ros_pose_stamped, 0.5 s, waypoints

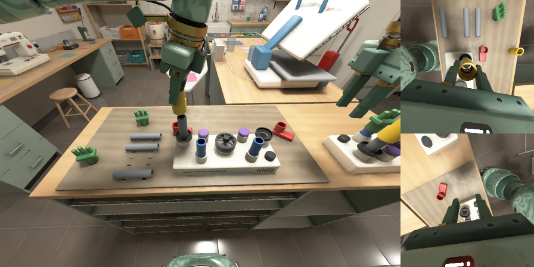R 412 -360 248, -7 -1 -100, -98 17 7, 38. L 469 45 254, 7 26 -96, 97 -26 0, 36. Base. Camera 164 -4 429, 69 -2 -72, -3 -100 0
right_pose: {position: {x: 0.4115, y: -0.3603, z: 0.2484}, orientation: {x: 0.642, y: -0.766, z: -0.020, w: 0.030}}
right_gripper: {position: 0.0383}
left_pose: {position: {x: 0.4689, y: 0.0455, z: 0.2535}, orientation: {x: -0.785, y: -0.605, z: -0.107, w: 0.081}}
left_gripper: {position: 0.0361}
base: {forward: 0.0000, left: 0.0000, turn_left: 0.000}

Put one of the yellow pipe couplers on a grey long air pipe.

right_pose: {position: {x: 0.4134, y: -0.3868, z: 0.2549}, orientation: {x: 0.637, y: -0.770, z: -0.027, w: 0.027}}
left_pose: {position: {x: 0.4685, y: 0.0424, z: 0.2508}, orientation: {x: -0.788, y: -0.601, z: -0.107, w: 0.081}}
left_gripper: {position: 0.0303}
base: {forward: -0.0001, left: 0.0000, turn_left: 0.000}
